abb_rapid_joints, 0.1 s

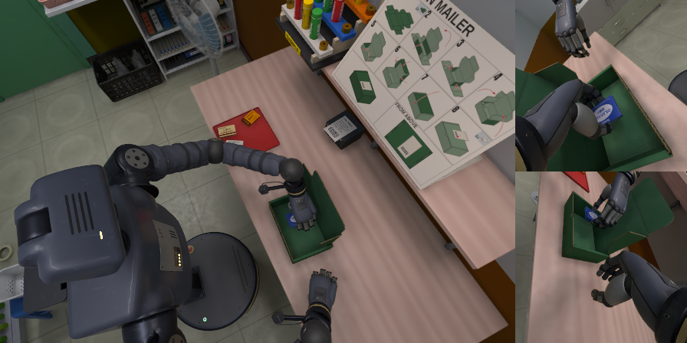R joints 17 50 -22 119 65 -66 -28, 471 -212 968, 18 -2 -98, 47 88 7, 29, tips 14 25 125, 21 69 125, 4 69 126, -13 70 122, -27 73 109. L joints 41 21 -43 95 67 -82 -39, 491 20 952, -1 0 -100, -4 100 1, 46, tips 15 -15 125, 21 -76 125, 4 -76 125, -13 -76 122, -27 -73 109. Torso joints 778. Base. Camera 353 -186 1926, 6 40 -91, 95 -31 -7
T_ROB_R: MoveAbsJ [16.9,50.5,-22.1,119.0,65.2,-65.8,-28.2], vmax, fine, tool0;
T_ROB_R: g_MoveTo 29.2;
T_ROB_R: Set_thumb [14.5,24.8,124.6];
T_ROB_R: Set_index [21.0,69.1,125.2];
T_ROB_R: Set_middle [3.6,68.9,125.6];
T_ROB_R: Set_ring [-12.5,69.9,121.7];
T_ROB_R: Set_little [-27.0,72.5,109.4];
T_ROB_L: MoveAbsJ [40.9,20.6,-43.4,95.2,67.4,-82.5,-38.5], vmax, fine, tool0;
T_ROB_L: g_MoveTo 46.0;
T_ROB_L: Set_thumb [15.4,-14.8,124.6];
T_ROB_L: Set_index [21.1,-75.8,125.1];
T_ROB_L: Set_middle [4.2,-75.8,125.3];
T_ROB_L: Set_ring [-12.7,-75.7,121.9];
T_ROB_L: Set_little [-27.0,-73.0,109.5];
Set_torso [778.0];
Set_base [0.0,0.0,0.0];

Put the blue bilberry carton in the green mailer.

T_ROB_R: MoveAbsJ [16.9,50.5,-22.1,118.8,65.3,-65.7,-28.3], vmax, fine, tool0;
T_ROB_R: g_MoveTo 29.7;
T_ROB_R: Set_thumb [14.6,24.6,124.6];
T_ROB_R: Set_index [20.9,69.6,125.4];
T_ROB_R: Set_middle [3.7,69.1,125.6];
T_ROB_R: Set_ring [-12.6,70.2,121.7];
T_ROB_R: Set_little [-27.1,72.3,109.4];
T_ROB_L: MoveAbsJ [40.8,20.7,-43.2,95.1,67.4,-82.2,-38.8], vmax, fine, tool0;
T_ROB_L: g_MoveTo 31.1;
T_ROB_L: Set_thumb [15.5,-26.7,123.4];
T_ROB_L: Set_index [21.0,-70.3,124.3];
T_ROB_L: Set_middle [4.5,-72.0,124.4];
T_ROB_L: Set_ring [-12.5,-74.5,121.6];
T_ROB_L: Set_little [-27.0,-72.8,109.4];
Set_base [-0.1,0.0,0.0];
